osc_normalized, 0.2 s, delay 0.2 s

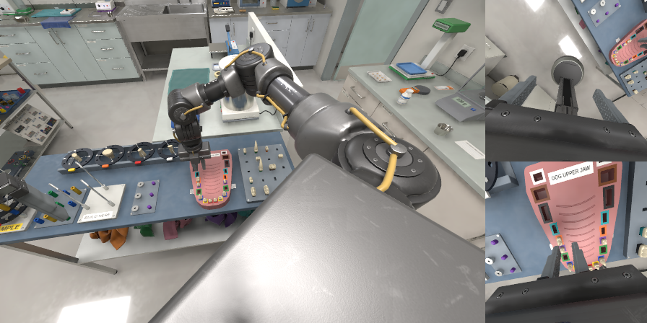R 537 -258 116, 1 0 -100, -62 -79 0, 23. L 371 113 462, 0 0 -100, 0 -100 0, 110. Base. Head -47 52. Camera 102 -54 716, 43 -45 -78, -73 -69 0

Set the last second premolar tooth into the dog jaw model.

[-0.080, -0.291, -0.001, 0.000, 0.000, 0.000, 0.59, 0.000, 0.000, 0.000, 0.000, 0.000, 0.000, -1.00, 0.000, 0.000, 0.000, 0.000, 0.000]
